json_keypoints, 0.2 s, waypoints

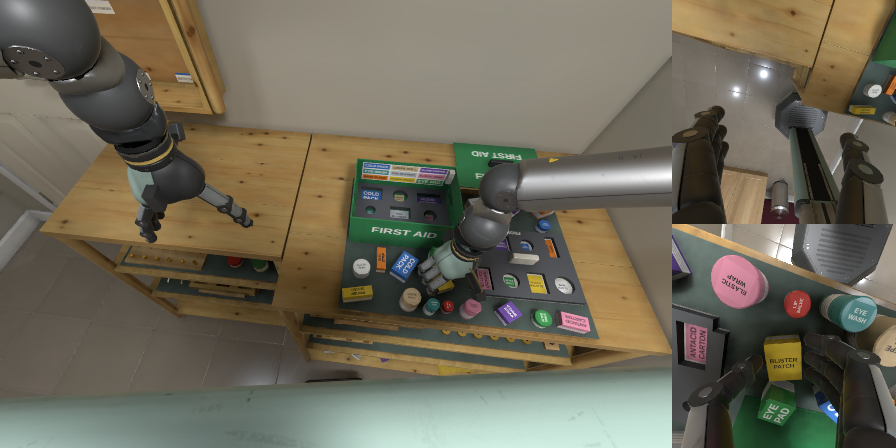R 393 -268 889, 0 0 -100, -23 97 0, 48, tips 0 -34 145, 23 31 147, 0 31 147, -23 31 147. L 409 210 1142, 0 0 -100, 0 -100 0, 126, tips 0 76 145, 23 -74 147, 0 -74 147, -23 -74 147. Base. Camera 126 -4 1549, 55 -2 -83, -5 -100 0
{"right": {"points": [393.0, -268.2, 1009.4, 400.7, -301.4, 889.5, 385.4, -235.6, 889.3], "thumb": [0.0, -34.0, 145.0], "index": [23.0, 31.3, 146.6], "middle": [0.0, 31.3, 146.6], "ring": [-23.0, 31.3, 146.6]}, "left": {"points": [408.9, 209.7, 1261.6, 408.6, 136.6, 1141.6, 408.5, 282.7, 1141.5], "thumb": [0.0, 75.7, 144.9], "index": [23.0, -74.1, 146.5], "middle": [0.0, -74.1, 146.5], "ring": [-23.0, -74.1, 146.5]}, "base": [0.0, 0.0, 0.000]}

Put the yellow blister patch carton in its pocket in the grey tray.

{"right": {"points": [393.1, -268.3, 1009.7, 400.5, -299.0, 889.7, 386.3, -237.9, 889.6], "thumb": [0.0, -30.0, 145.0], "index": [23.0, 28.3, 146.6], "middle": [0.0, 28.3, 146.6], "ring": [-23.0, 28.3, 146.6]}, "left": {"points": [408.8, 209.9, 1261.6, 408.5, 136.7, 1141.7, 408.3, 282.8, 1141.5]}, "base": [-0.1, -0.2, 0.000]}
